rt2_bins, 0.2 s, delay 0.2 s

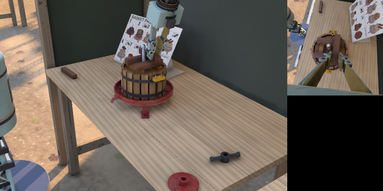R 705 -384 1013, 0 34 -94, 100 1 0, 27. Camera -70 -1513 1531, 47 74 -47, 84 -54 0

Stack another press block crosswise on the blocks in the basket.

0 128 128 128 128 128 128 197
